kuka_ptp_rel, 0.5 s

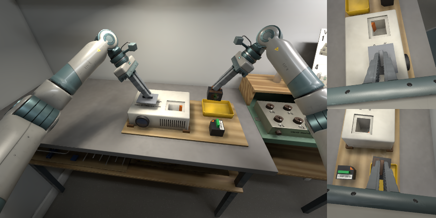R joints 70 46 -38 80 -89 99 -41, 707 -329 166, 17 51 -84, 94 -33 0, 9. L joints 79 14 -54 65 -87 97 -54, 710 -8 151, -14 -53 -84, -97 25 0, 11. Torso joints 647. Camera 142 -12 523, 77 -9 -63, -12 -99 0

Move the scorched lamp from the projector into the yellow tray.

R: PTP_REL {A1 -3.90, A2 1.51, A3 -0.08, A4 -0.64, A5 -0.73, A6 -3.47, A7 -2.80}
R: GRIP(0.0)
L: PTP_REL {A1 -0.03, A2 0.06, A3 0.02, A4 0.07, A5 0.01, A6 0.00, A7 0.00}
L: GRIP(0.2)
